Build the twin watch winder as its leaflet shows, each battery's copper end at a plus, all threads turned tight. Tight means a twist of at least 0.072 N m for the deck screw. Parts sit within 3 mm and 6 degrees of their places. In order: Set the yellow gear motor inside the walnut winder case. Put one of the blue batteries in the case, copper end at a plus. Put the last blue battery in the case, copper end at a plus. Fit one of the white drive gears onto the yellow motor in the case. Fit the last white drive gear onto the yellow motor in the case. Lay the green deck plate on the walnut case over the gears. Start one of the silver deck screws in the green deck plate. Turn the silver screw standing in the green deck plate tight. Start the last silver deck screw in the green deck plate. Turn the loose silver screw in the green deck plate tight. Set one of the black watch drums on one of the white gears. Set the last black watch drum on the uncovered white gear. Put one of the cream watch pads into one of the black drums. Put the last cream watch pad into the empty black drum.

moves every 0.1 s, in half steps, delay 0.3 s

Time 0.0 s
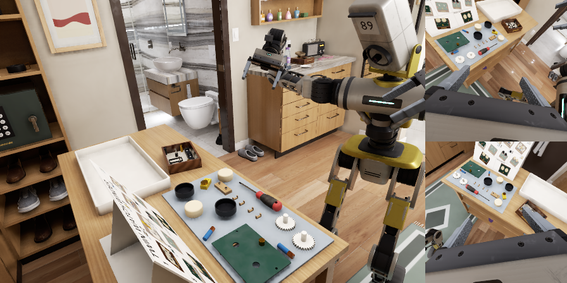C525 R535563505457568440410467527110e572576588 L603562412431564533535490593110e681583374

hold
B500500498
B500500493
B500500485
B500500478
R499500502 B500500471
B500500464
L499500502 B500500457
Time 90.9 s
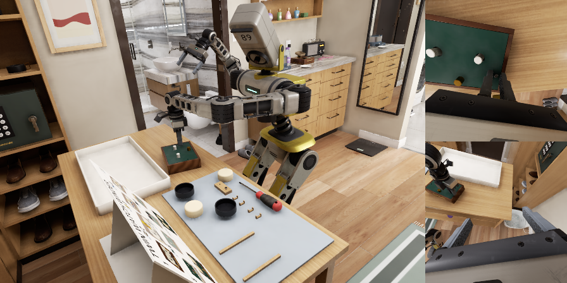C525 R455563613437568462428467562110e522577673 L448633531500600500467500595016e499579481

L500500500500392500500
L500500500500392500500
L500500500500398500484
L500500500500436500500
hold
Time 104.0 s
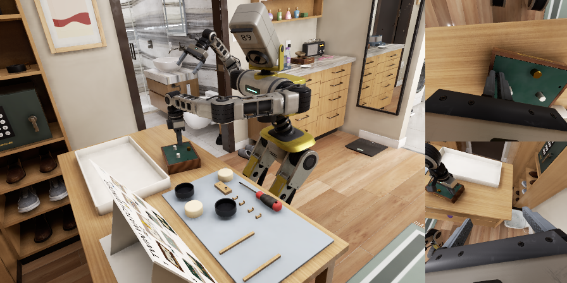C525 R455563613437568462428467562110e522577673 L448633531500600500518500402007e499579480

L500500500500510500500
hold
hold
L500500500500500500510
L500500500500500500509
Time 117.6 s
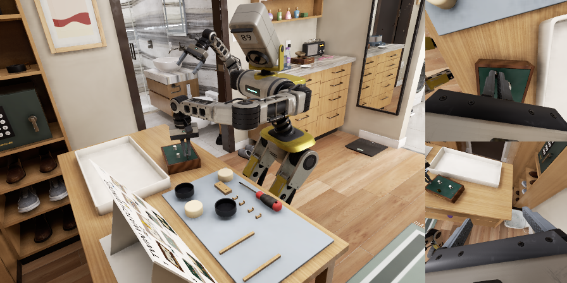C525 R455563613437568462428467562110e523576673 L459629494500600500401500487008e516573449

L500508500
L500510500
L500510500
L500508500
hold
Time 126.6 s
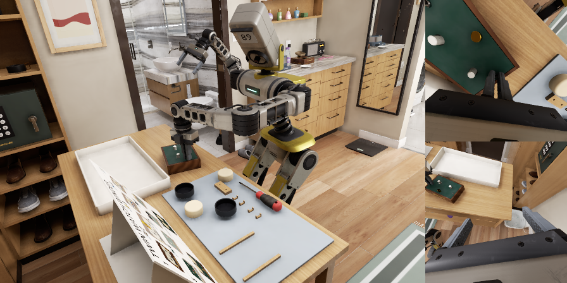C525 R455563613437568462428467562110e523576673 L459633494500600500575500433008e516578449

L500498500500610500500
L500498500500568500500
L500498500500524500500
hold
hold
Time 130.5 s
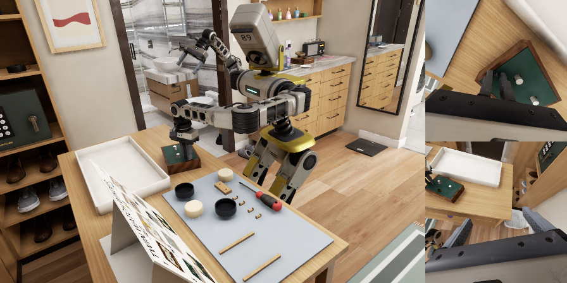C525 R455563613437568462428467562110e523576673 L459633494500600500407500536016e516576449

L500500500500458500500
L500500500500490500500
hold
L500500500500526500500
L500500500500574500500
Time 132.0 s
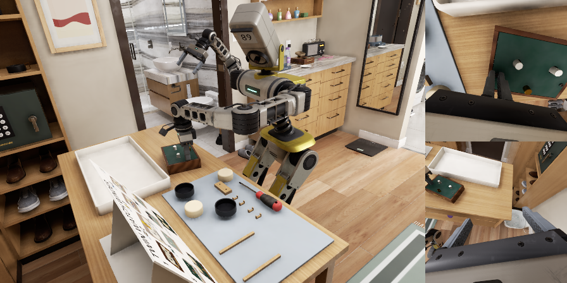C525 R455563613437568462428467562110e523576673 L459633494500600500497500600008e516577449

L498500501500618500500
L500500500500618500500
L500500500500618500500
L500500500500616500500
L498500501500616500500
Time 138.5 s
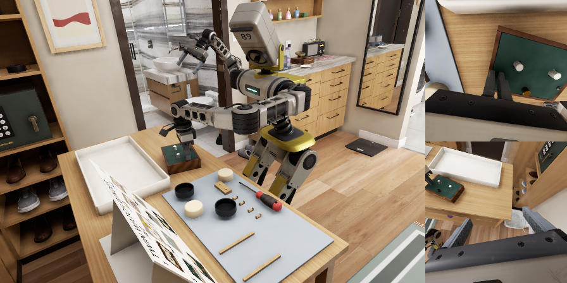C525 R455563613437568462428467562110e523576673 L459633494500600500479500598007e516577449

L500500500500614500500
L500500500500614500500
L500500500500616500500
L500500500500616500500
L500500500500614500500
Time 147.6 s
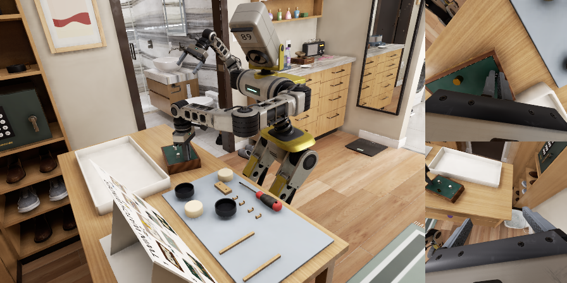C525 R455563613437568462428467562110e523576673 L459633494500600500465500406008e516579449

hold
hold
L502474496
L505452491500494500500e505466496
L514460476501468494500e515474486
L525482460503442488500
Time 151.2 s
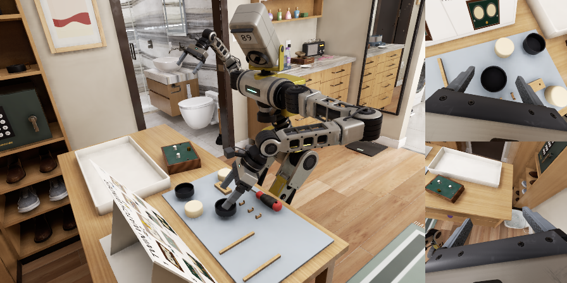C525 R455563613437568462428467562110e522576673 L494627418438579499498500600090e599580429

hold
L500518500
L500536500
L500542500
L500538500
L500528500
L500518500
L500510500
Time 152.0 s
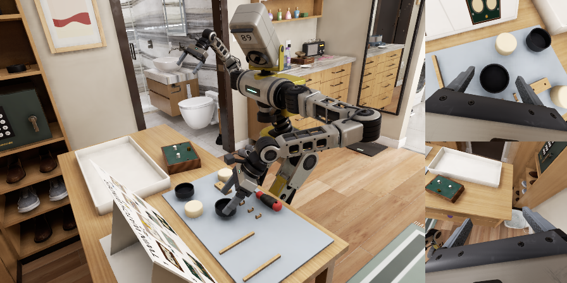C525 R455563613437568462428467562110e522576673 L494634418438579499498500600090e598581429

hold
hold
L502500499500500500460
L502500499500500500460
L500500500500500500460
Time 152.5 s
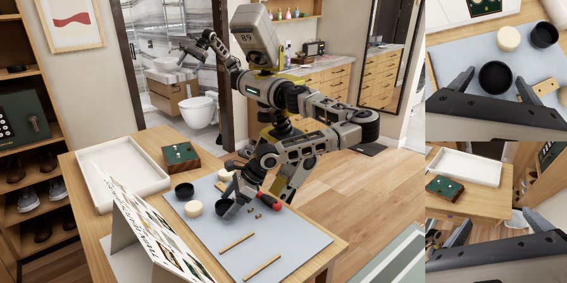C525 R455563613437568462428467562110e522576673 L494637418438579499498500600090e598581429

L500500500500500500490
L500498500500500500490
L500498500500500500490
hold
L500500500
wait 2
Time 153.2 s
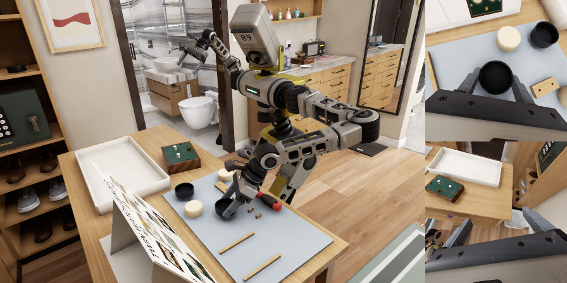C525 R455563613437568462428467562110e522576673 L494637418438579499498500600067e598581429

hold
L500472500
L498444504
L492434519
L480442539
L463464570
L451486594e448498482
Re509496498 L446494603e435496482
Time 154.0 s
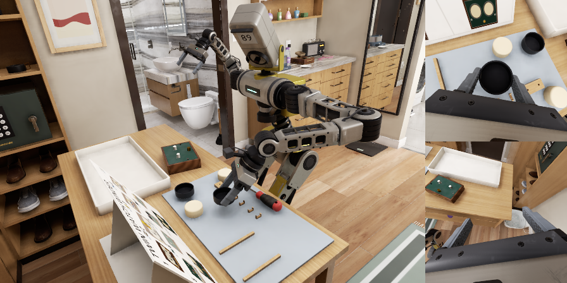C525 R455563613437568462428467562110e522576673 L492625422438579499498500600067e598580429

L446496603e425498482
L447496605500502500500e413500486
L447496605e404498491
L447498605
L446496606501502502500
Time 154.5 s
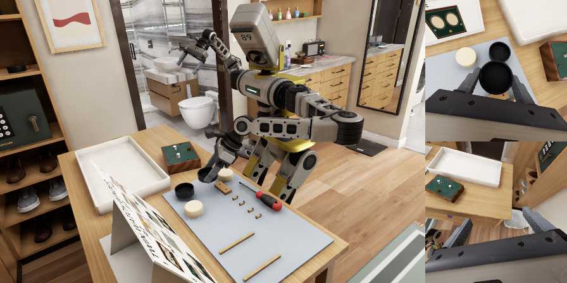C525 R455563613437568462428467562110e523576673 L479622446438579499498500600067e584580425

L444496604
L446496603e384496527
L449496603e386494539
L449496603500502500500e389498549
L447496605e394498560
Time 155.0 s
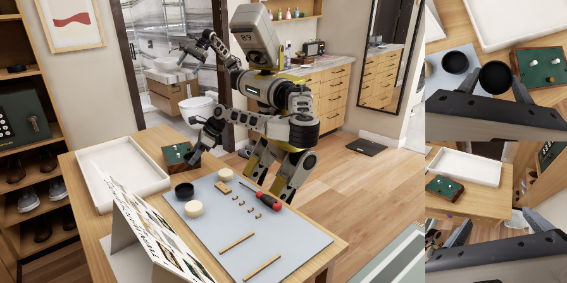C525 R455563613437568462428467562110e523576673 L463621478438579500500500600067e548580428

L447496605e400498568
L447496605e408496577
L449498601e421496577
L460506579501502502500
L475512552
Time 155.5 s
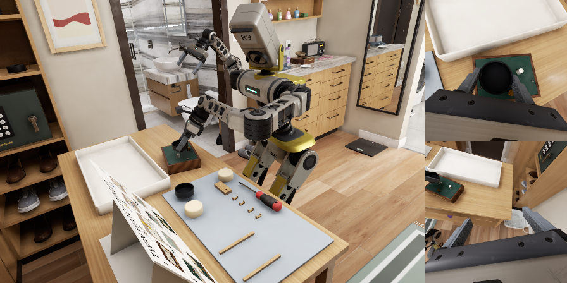C525 R455563613437568462428467562110e523576673 L448620507439579500500500600067e519579445

L488508524
L495502506
hold
hold
hold
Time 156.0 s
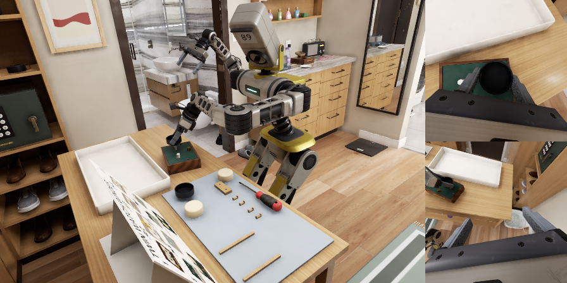C525 R455563613437568462428467562110e523576673 L442622520438578501501500600067e510580456

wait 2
L500510500499500498500
L500520500
L500520500
L500516500
L500516500
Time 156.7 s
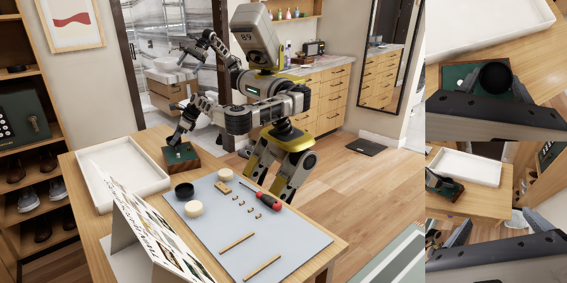C525 R455563613437568462428467562110e523576673 L442624520439579501501500600067e510580456

L500514500
L500508500
hold
hold
L500502500500500500513
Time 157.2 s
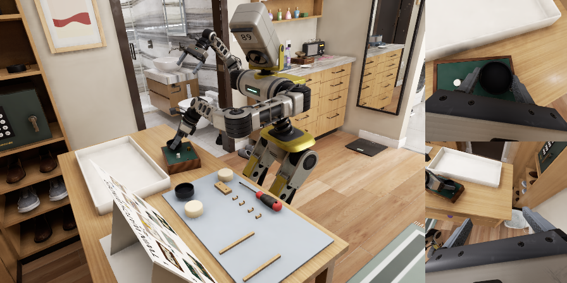C525 R455563613437568462428467562110e523576673 L442628520438579501501500600067e510582456

L500500500
hold
hold
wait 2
L499476498
L501454492500498500500
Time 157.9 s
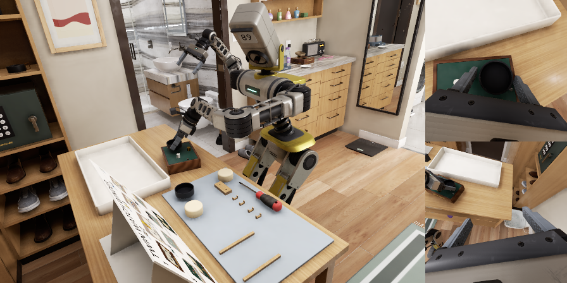C525 R455563613437568462428467562110e523576673 L442628520438579501501500600080e510583456

L509460460500492500500
L517480424500486500500
L522494402500484500500e553494438
Re493504501 L525504392500482500500e563496438
L525508389500480500500e564500442
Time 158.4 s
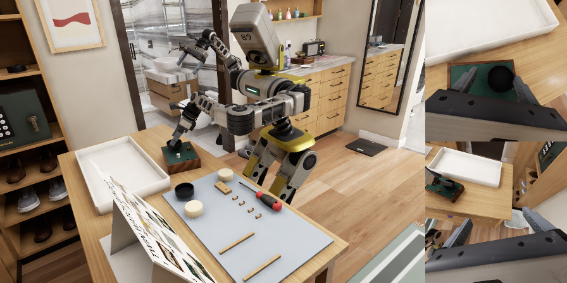C525 R455563613437568462428467562110e523576673 L443620513438579498497500600080e512579454

L525508389500480500503
L525508389500480500500
L525508389500480500505
L525506389499480498500
L525506389499480498503e567498468
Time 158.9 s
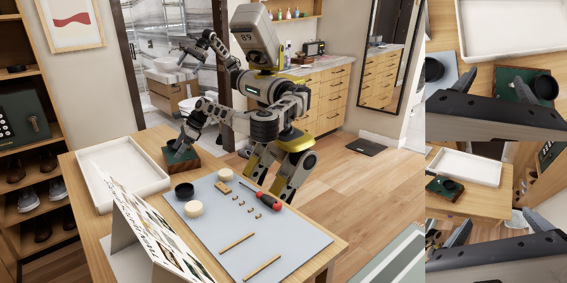C525 R455563613437567462428467562110e522576673 L450622480439578486477500597083e533580435

L525508389500480500500e566498474
L524510395498482501500e558502480
L520518421498486501500
L511522453500492500500
L506516478
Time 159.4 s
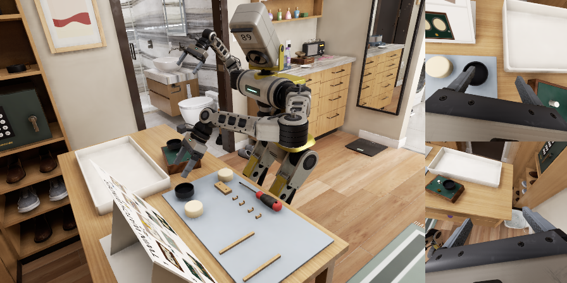C525 R455563613437567462428467562110e522576673 L457624450443578475460500592089e551580427

hold
hold
hold
hold
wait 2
L500518500
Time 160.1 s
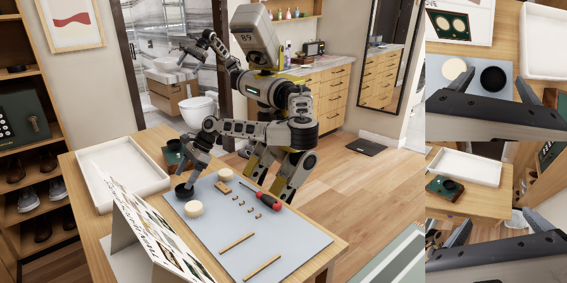C525 R455563613437568462428467562110e522576673 L459627444444578473457500590089e554582426

L502536499500498500500
L500542497
L500536500
L501528502
L500518500
L500510500
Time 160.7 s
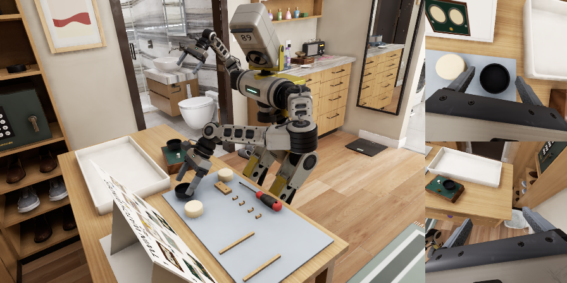C525 R455563613437568462428467562110e522577673 L459634443444578473456500590089e554584426

hold
L500500500
L500500500500500500460
L500500500500500500460
L500500500500500500460
L500500500500500500490
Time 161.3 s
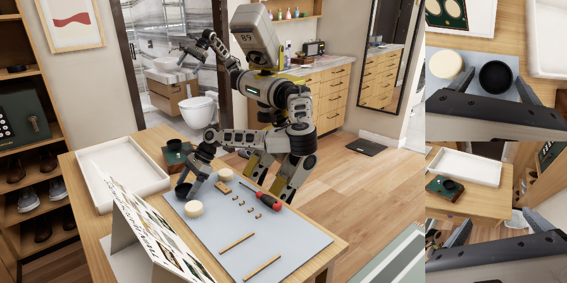C525 R455563613437568462428467562110e522577673 L459637444444578473456500590089e554586426

L500500500500500500490
L500500500500500500490
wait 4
L500474500
L500446503500502500500
L495432519500508500500e494468499
L491436540500518500500
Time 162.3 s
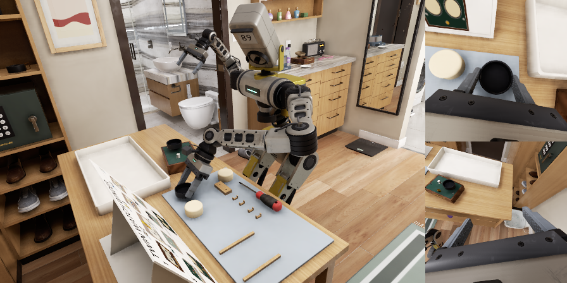C525 R455563613437568462428467562110e522577673 L459637444444578473456500590067e554586426

L484454574500532500500
L477472604500546500500
L474482617500552500500
L475482618500552500500e452492517
L478484618500552500500e452490520
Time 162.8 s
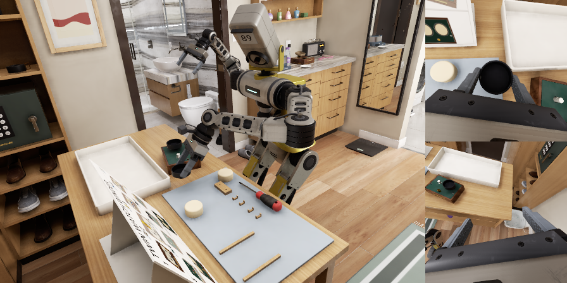C525 R455563613437568462428467562110e522577673 L456622456440578484474500596067e552580427

L478484618501552502500e447492523
L479488616503552500500e445496530
L481492606500548500500e448500528
L489516567500530500500e464510523
L497536528e486516511
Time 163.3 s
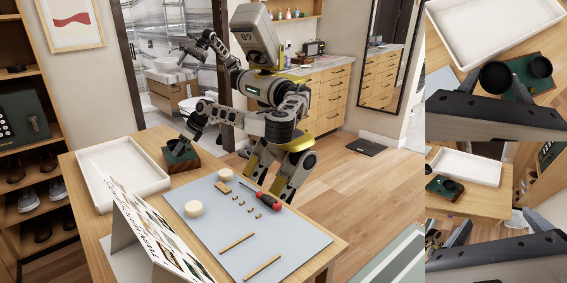C525 R455563613437568462428467562110e523576673 L450617488439578514523500597067e539578432

L499532506501502502500
hold
hold
hold
hold
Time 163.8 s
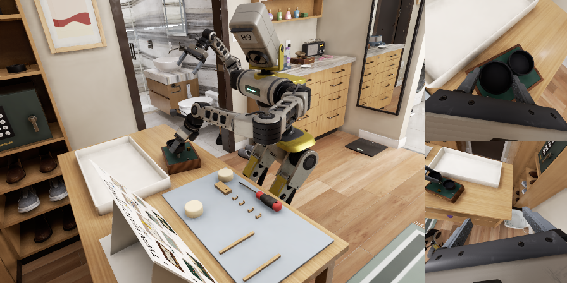C525 R455563613437568462428467562110e522576673 L448622501443578526541500591067e531580436

hold
L500500500
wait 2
L500510500499500498500
L500520500
L500520500
L500516500
L500514500
L500514500
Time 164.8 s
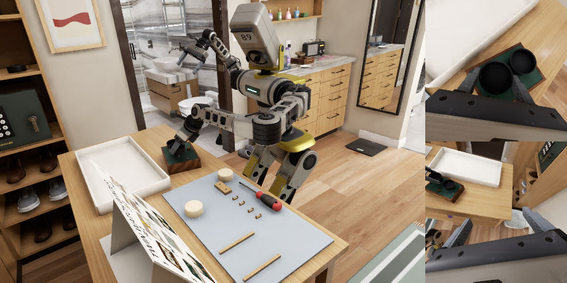C525 R455563613437568462428467562110e522576673 L448624501443579525541501591067e530581436

hold
hold
hold
L500502500500500500513
hold
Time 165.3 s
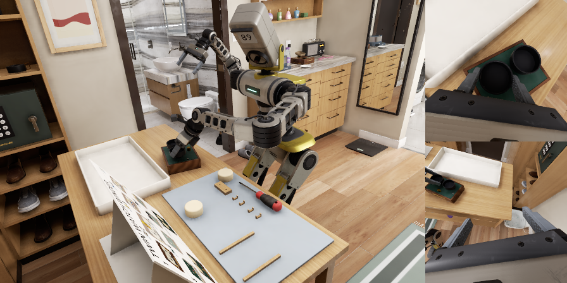C525 R455563613437568462428467562110e522576673 L448627501443578525541501591067e530583436

hold
L500498500
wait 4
L502472499
L511450494
L542460472499504498500
